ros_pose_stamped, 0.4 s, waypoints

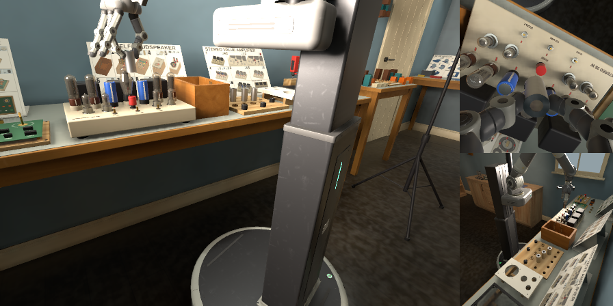R 495 191 1062, 0 -1 -100, -14 99 -1, 24, tips 0 -25 175, 30 108 170, 0 22 177, -30 101 174. Base. Camera -289 625 1086, 57 -71 -41, -77 -64 4
pose: {position: {x: 0.4951, y: 0.1913, z: 1.0619}, orientation: {x: 0.068, y: -0.998, z: 0.004, w: 0.002}}
gripper: {position: 0.0240}
thumb: {thumb_x: 0.0000, thumb_y: -0.0248, thumb_z: 0.1750}
index: {index_x: 0.0303, index_y: 0.1079, index_z: 0.1703}
middle: {middle_x: 0.0000, middle_y: 0.0225, middle_z: 0.1772}
ring: {ring_x: -0.0303, ring_y: 0.1013, ring_z: 0.1743}
base: {forward: 0.0000, left: 0.0000, turn_left: 0.000}

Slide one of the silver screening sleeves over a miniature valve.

pose: {position: {x: 0.5137, y: 0.2783, z: 1.0369}, orientation: {x: 0.066, y: -0.998, z: -0.002, w: 0.003}}
gripper: {position: 0.0097}
thumb: {thumb_x: 0.0000, thumb_y: 0.0057, thumb_z: 0.1604}
index: {index_x: 0.0303, index_y: 0.1091, index_z: 0.1696}
middle: {middle_x: 0.0000, middle_y: -0.0236, middle_z: 0.1513}
ring: {ring_x: -0.0303, ring_y: 0.1075, ring_z: 0.1701}
base: {forward: -0.0001, left: -0.0001, turn_left: 0.001}
